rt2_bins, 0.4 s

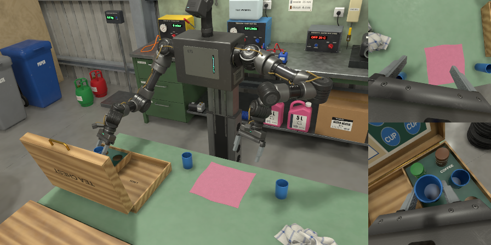R 665 -351 147, 62 -16 -77, -25 -97 0, 56. L 462 404 258, 41 -12 -90, -27 -96 0, 110. Base. Camera 1465 823 1102, -69 -51 -52, -54 83 -9

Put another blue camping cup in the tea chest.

0 126 130 119 128 128 128 138 128 128 128 128 128 128 0 128 128 128
